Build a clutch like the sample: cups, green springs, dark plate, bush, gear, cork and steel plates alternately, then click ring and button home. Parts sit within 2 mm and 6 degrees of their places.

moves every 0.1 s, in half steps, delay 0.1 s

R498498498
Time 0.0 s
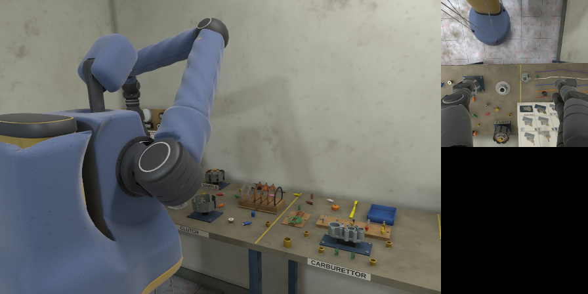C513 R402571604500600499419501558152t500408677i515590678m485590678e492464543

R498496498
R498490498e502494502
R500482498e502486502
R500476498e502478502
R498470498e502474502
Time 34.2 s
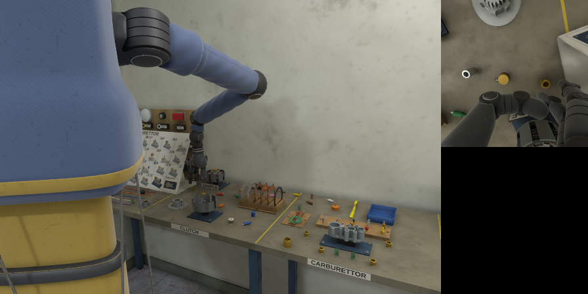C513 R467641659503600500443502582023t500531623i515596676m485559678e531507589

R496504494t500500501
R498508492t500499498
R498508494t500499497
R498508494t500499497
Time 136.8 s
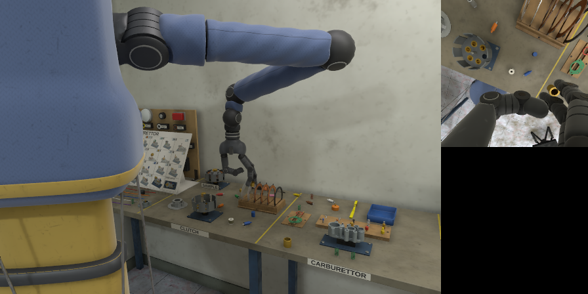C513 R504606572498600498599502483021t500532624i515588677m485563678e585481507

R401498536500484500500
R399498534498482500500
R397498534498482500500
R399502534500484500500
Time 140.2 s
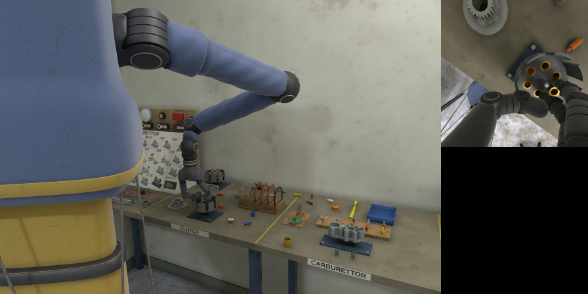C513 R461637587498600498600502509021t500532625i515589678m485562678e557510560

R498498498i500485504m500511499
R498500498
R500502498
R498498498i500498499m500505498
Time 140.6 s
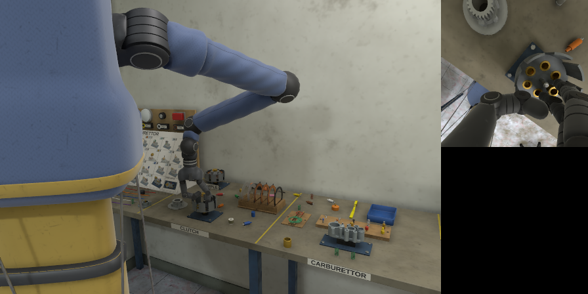C513 R461637587498600498600502509021t500531622i515588678m485562679e557510560

Rt500500501i500497499m500507497
Rm500510497
Rt500501502i500493501m500512497
R498496498t500501502i500490504m500514498
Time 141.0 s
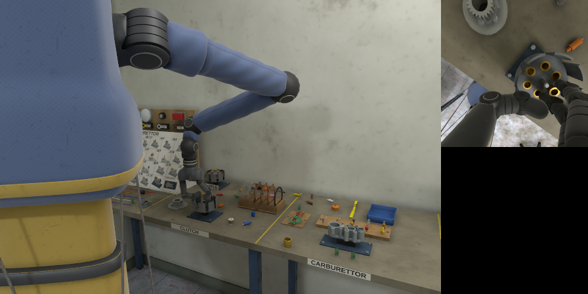C513 R461637588498600498600502509022t500531623i515590676m485563677e557510560

Rt500501502i500486506m500513499
Rt500500501i500506497m500492502
Rt500499497i500510494m500485502
Ri500514492m500481502
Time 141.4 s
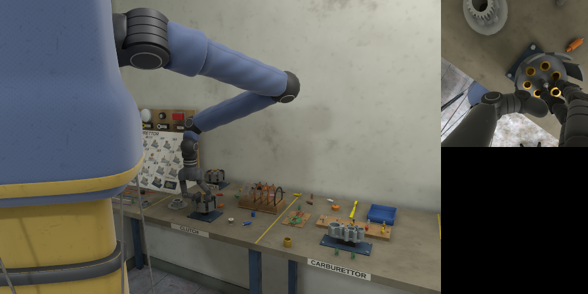C513 R461637588498600498600502509023t500532625i515591676m485564678e557510560

Ri500506497m500492500
Ri500498502m500501500
Ri500494505m500508499
Rt500500501i500493505m500508499
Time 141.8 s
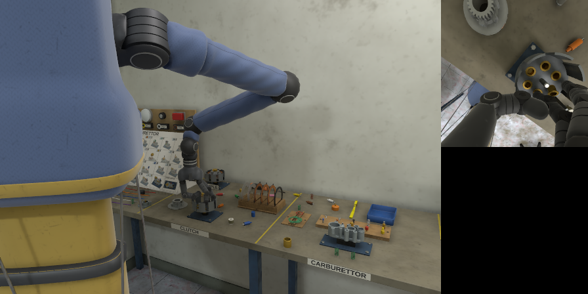C513 R461637588498600498600502509021t500531621i515599671m485550679e557510560

Rt500500502i500497503
Ri500500501
Rt500501502
Rt500501502
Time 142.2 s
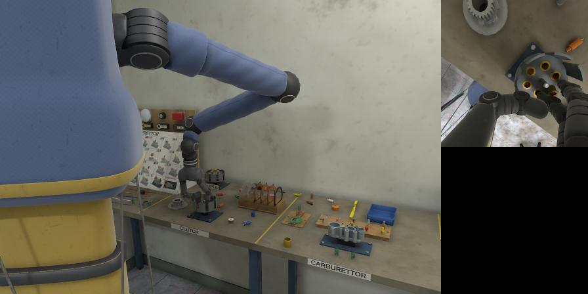C513 R461637588498600498600502509023t500531623i515595676m485558678e557510560

hold
Rt500499498
R498492498t500499497
R498468498
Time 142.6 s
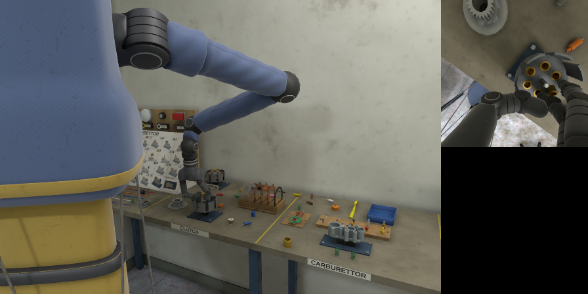C513 R461637588498600498600502509023t500531624i515595676m485558678e557510560

R498446498
R496442498
R498454498t500500501
R498472498
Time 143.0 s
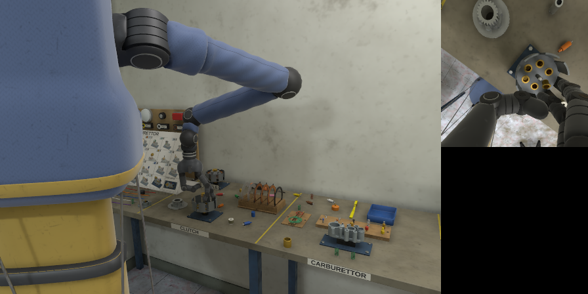C513 R461627587498600498600502509023t500531622i515595676m485558678e559506560

Rt500500502
R498498498t500501502
Rt500501502
R496496500
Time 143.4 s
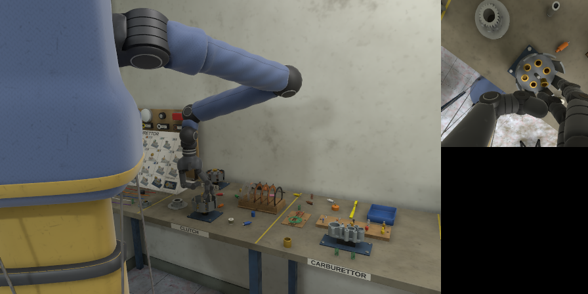C513 R461625588498600498600502509023t500531624i515595676m485558678e559505560

R486492506502500498500t500499497
R478492512504500496500
R480502510
R488512504502500498500
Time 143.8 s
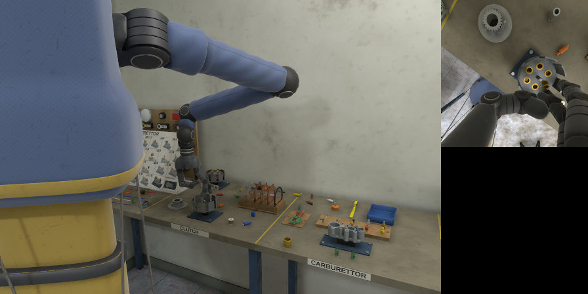C513 R458624590499600499600501509023t500531622i515595676m485558678e557505563

R496508500
Rt500500501
hold
Rt500501502
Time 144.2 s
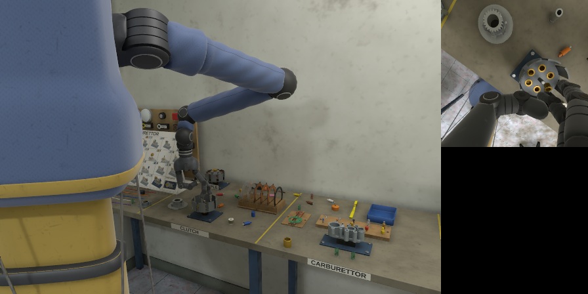C513 R457626590500600500600500509023t500531622i515595676m485558678e555507564

Rt500501502i500493503m500514500
Rt500501503m500510502
Rt500500501m500509501
Rt500499498m500507501
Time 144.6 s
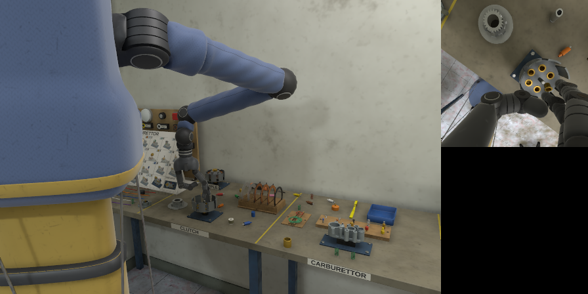C513 R457626590500600500600500509025t500532625i515590678m485569679e555507564

Rt500499496i500499500m500508500
Rm500508500
Rm500508500
Rt500500501m500508500
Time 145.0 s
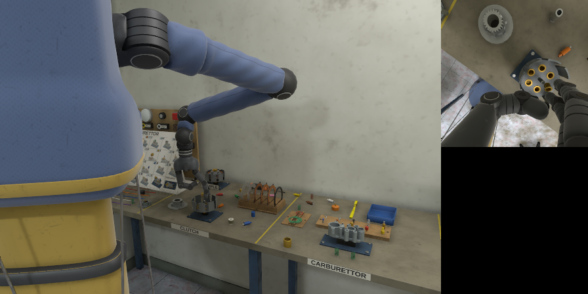C513 R457626590500600500600500509029t500531621i515588678m485578679e555507564

Rm500508499
Rt500500502m500507499
Rm500504499
Rt500501502
Rt500501503
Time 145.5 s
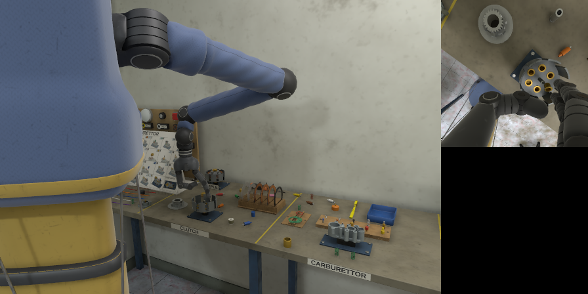C513 R457626590500600500600500509034t500531624i515588678m485588678e555507564

R498500498t500501504
R498512498t500501504
R498526498
R498532498t500500501
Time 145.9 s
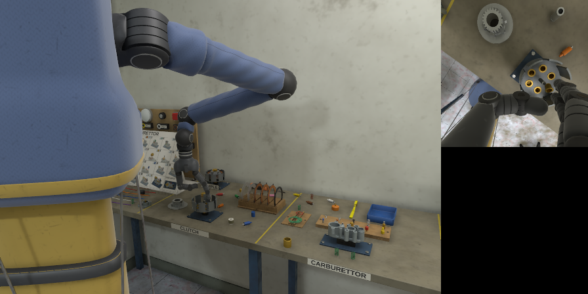C513 R457628590500600500600500509033t500533628i515588678m485588678e555507564

R496528498
R498518498t500500499
R500510498
R500504498t500500498
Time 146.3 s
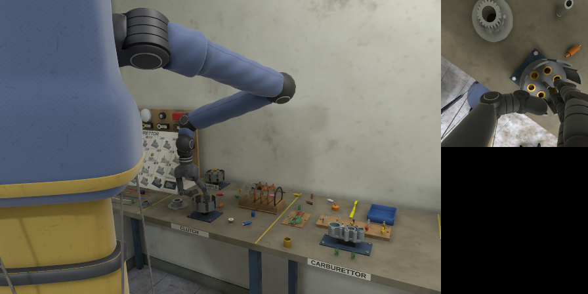C513 R457634590500600500600500509033t500533628i515588678m485588678e554511564

R500502500t500499496
R502500500t500498495
R504498500
R502498500
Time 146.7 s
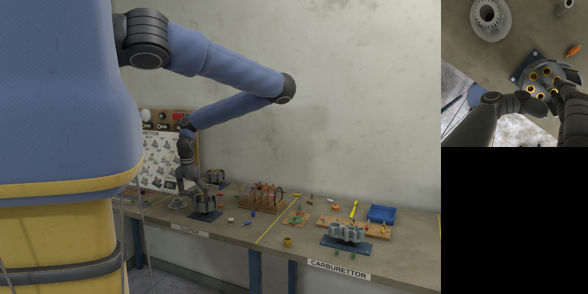C513 R458635590500600500600500509034t500531623i515588678m485589678e554511563

R500494500
R500478500t500501502e502484502
R498464500t500501503
R498454498t500501504
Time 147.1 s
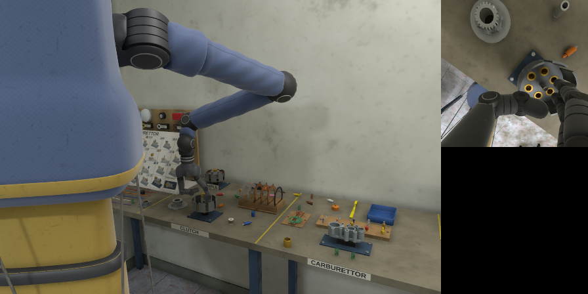C513 R459632591500600500600500509034t500532624i515588678m485589678e555510563

R498456496t500501504
R498472498
R498490498
hold
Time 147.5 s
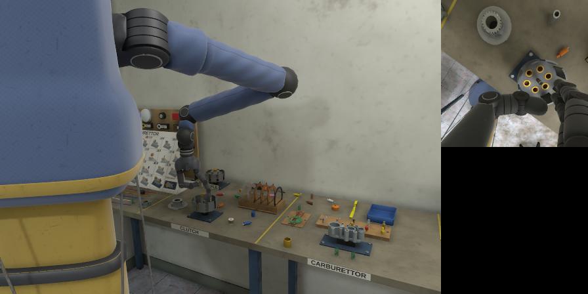C513 R458626591500600500600500509033t500533628i515588678m485589678e556506563

hold
R498492498
R498486498t500500498
R498488498
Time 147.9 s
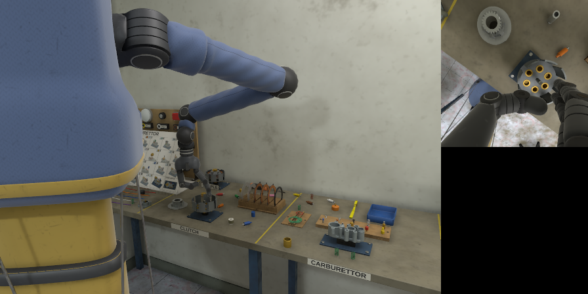C513 R459625591500600500600500509033t500533628i515588678m485589678e556506564

hold
hold
Rt500495510i500496499m500510496
Rt500481529i500486503m500521490
Rt500478531i500472506m500525486
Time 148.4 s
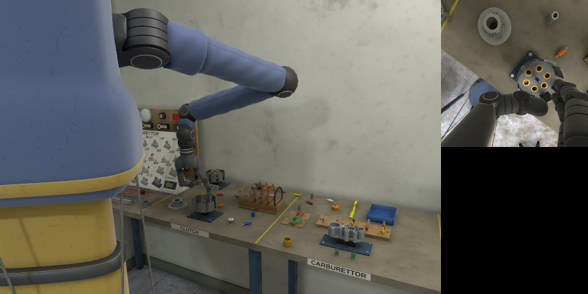C513 R459624591500600500600500509034t500532628i515587678m485590678e556505564

Rt500475526i500472505m500524484
Rt500477515i500472503m500518487
Rt500476512i500472500m500512491
Rt500481510i500473498m500506495
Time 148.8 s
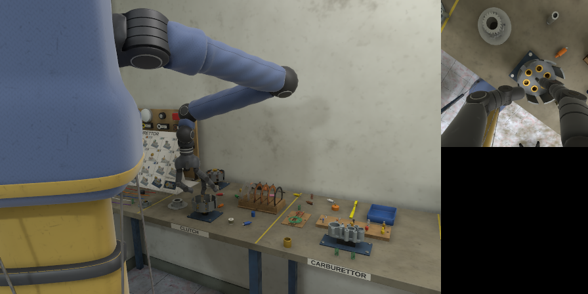C513 R458624591500600500600500509062t500504663i515556684m485620661e556505564

Rt500486509i500474496
Rt500490506i500480495m500501499
hold
Rt500497502i500494498
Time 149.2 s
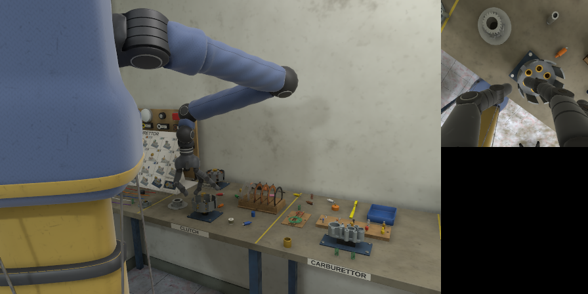C513 R458624591500600500600500509070t500483675i515525680m485626656e556505564

hold
R496494500
R480476508500496500500e492484518
R460462519502492500500e477466544
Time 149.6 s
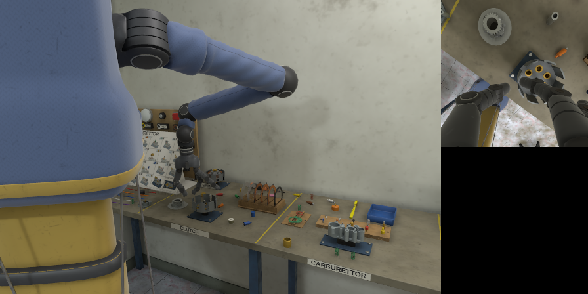C513 R458623591500600500600500509070t500480677i515519678m485626655e556505564

R433476533504486500500e455478563
R411500544504482500500e435496577
R403514550504480502500e421494583
R403516550506480502500e427502571
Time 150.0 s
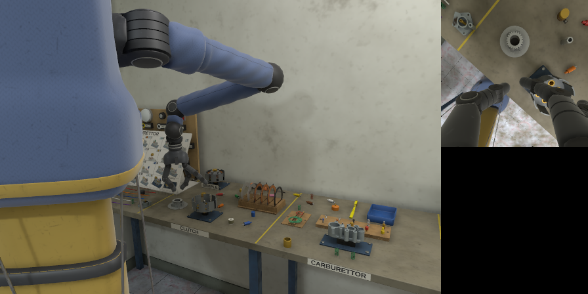C513 R442621599499600502598500520070t500480677i515519678m485626655e545501578

R405512548506480502500e427516559
R405514546506480502500e427522553
R405514548506480502500
R403514550506478502500
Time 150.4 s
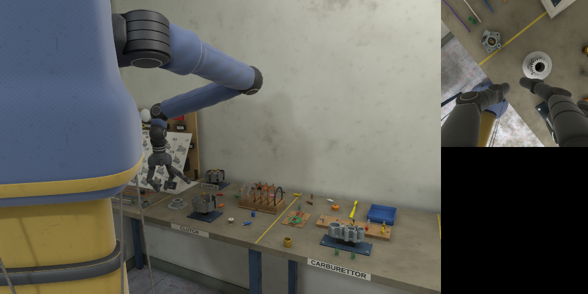C513 R422625611497600506594501535070t500480677i515519678m485626655e527503593

R403514550508478504500
R403514550508480504500
R405514548506480502500
R405516548506480502500
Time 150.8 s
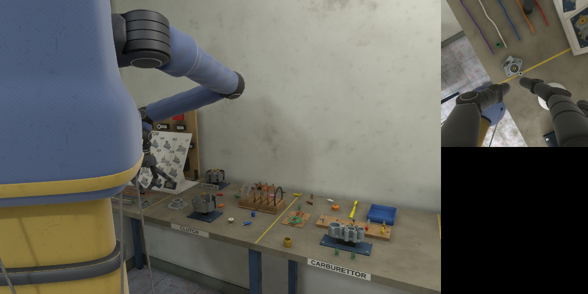C513 R401629622494599509587501550070t500480677i515519678m485626655e509507603

R409522548508480502500
R419528543508482502500
R446540527504488502500
R476546510502496502500
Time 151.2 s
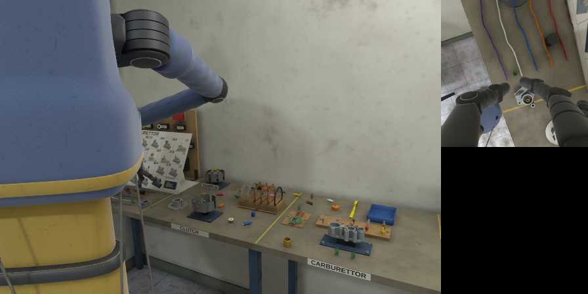C513 R382635632491599511579500562070t500480677i515519678m485626655e491511609

R496532500
hold
hold
hold
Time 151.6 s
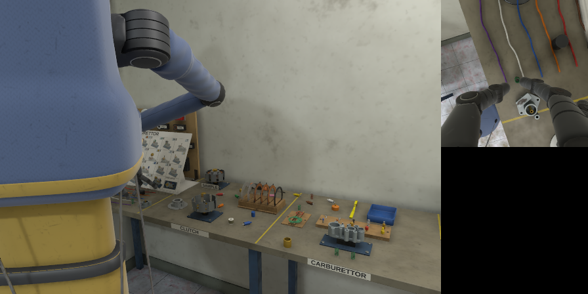C513 R381640633491599512578500562070t500480677i515519678m485626655e488516609

R498508504
R500518510
R500520510
R500516504
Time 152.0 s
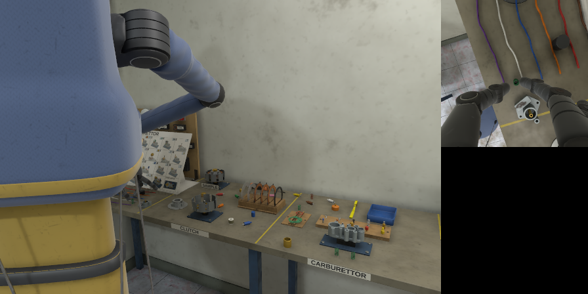C513 R381643635491599512578500562070t500480677i515519678m485626655e488517609

R500512500
R500510498
hold
R498500498
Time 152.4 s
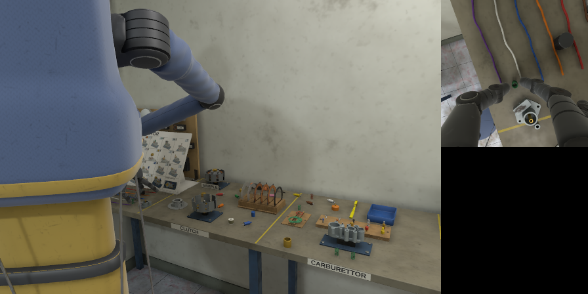C513 R381646635491599512578500562070t500480677i515519678m485626655e487518608

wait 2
Rt500506500i500492499
hold
Ri500492499
Rt500503500i500493499
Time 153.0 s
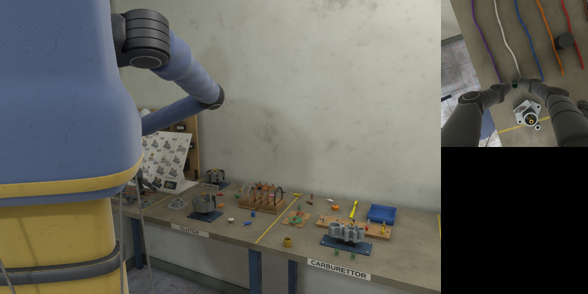C513 R381646635490599512578500562064t500484677i515514678m485626655e487519608

Rt500504499i500491498
Rt500505498i500490496
Rt500507497i500488495
Rt500508496i500488495
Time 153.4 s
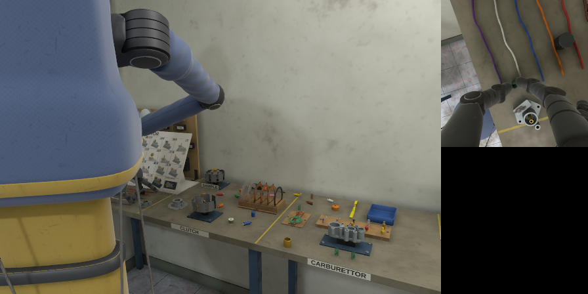C513 R381646635490599512578500562062t500484677i515511678m485626655e487519608

Rt500509496i500488495
Rt500510495
hold
hold
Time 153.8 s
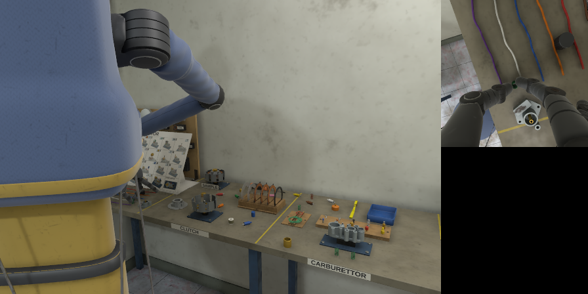C513 R381646635490599512578500562060t500485676i515511678m485626655e487519608

R498466498
R500434496
R510412494e524450508
R524410484500500500500e540446503
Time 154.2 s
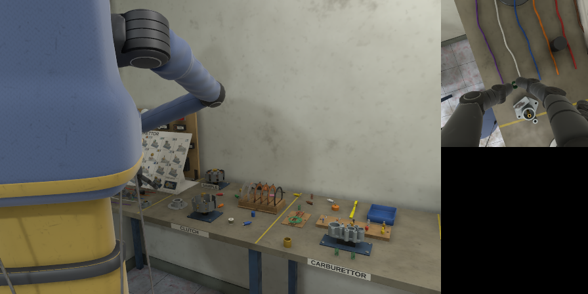C513 R381640635490599512578500562060t500486676i515511678m485626655e489515609

R552432473502502502500e568460485
R579464461502502504500e597478466
R593480454502502504500
R593484454502504504500
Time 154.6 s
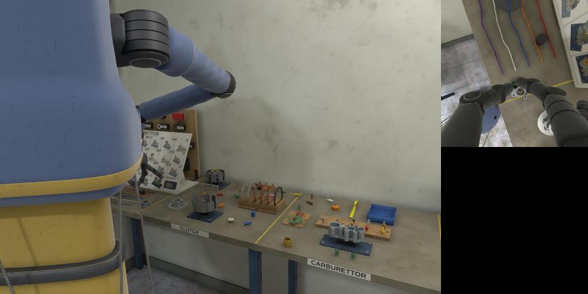C513 R392626630489598514579500561060t500486676i515511678m485626655e504506606

R593486454502504504500
R593486452502502506500
R593484452502502506500
R593484454502504504500
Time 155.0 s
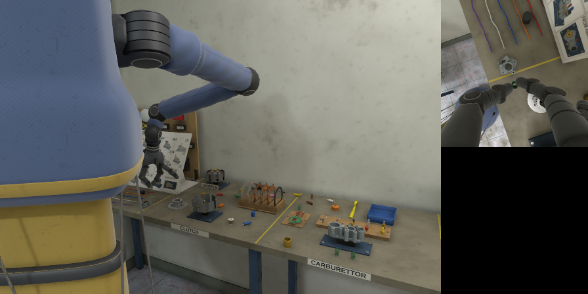C513 R413623620485598516580502559060t500486676i515511678m485626655e527504593

R593486454502504504500e596476416
R591486454502502504500e596476408
R593484454502502504500e596476398
R593484452502502504500
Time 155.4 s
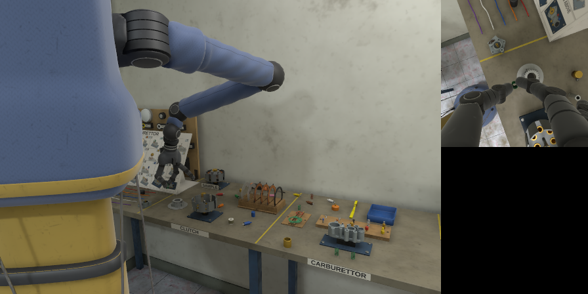C513 R434620611482597518582504558060t500486676i515511678m485626655e549499575

R593484454502502506500
R593484454502504506500
R593484452502504504500
R587486456502502504500
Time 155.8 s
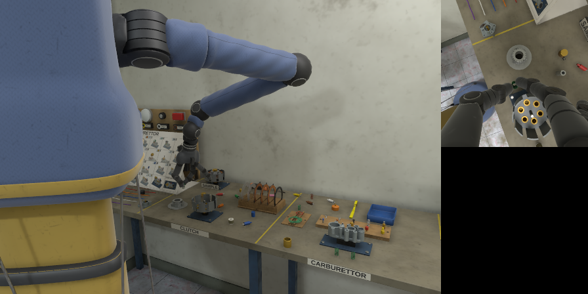C513 R455617601479596520583507556060t500486676i515511678m485626655e568493550

R555492471
R522500486
R504502498500502500500
R504502498
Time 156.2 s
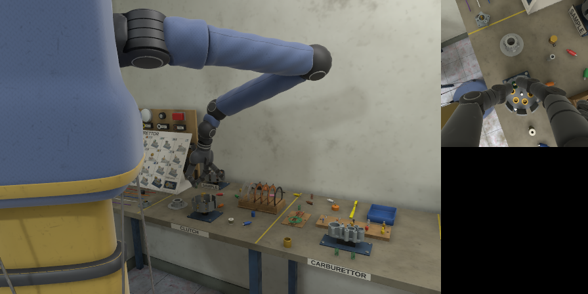C513 R467615595477595521583508555060t500486676i515511678m485626655e576489534

R506502494
R506502492
R506500492
R506500494
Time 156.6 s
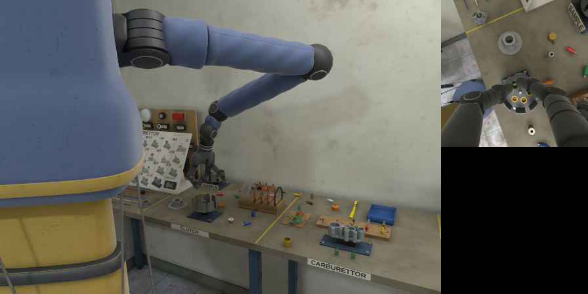C513 R469616594477595522584508554060t500486676i515511678m485626655e577489531

R504502494
R504502494
R506502494
R506500494502500502500
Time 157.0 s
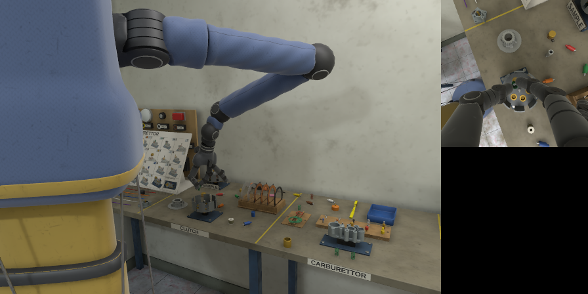C513 R471617593477595522584508554060t500486676i515511678m485626655e578489530

R506500494
R506500494
R502502496e498486504
R500502496e498472514
